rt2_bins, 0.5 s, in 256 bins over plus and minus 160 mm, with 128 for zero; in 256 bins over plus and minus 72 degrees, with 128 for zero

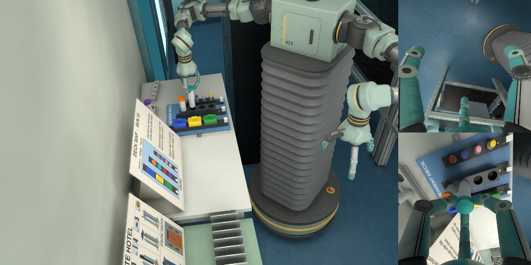R 366 -403 184, -1 0 -100, 4 100 0, 29, tips 0 -22 146, 20 11 146, -19 11 146. L 455 381 271, 0 0 -100, 0 -100 0, 142, tips 0 82 147, 71 -41 147, -71 -41 147. Base. Camera 1297 593 1136, -51 -53 -67, -65 75 -11

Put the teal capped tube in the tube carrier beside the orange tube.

0 128 127 127 129 127 128 230 128 128 128 128 128 128 128 128 128 128 128 128 128 128 128 0 128 128 128 128 128 128 128 128 128 128 128 128
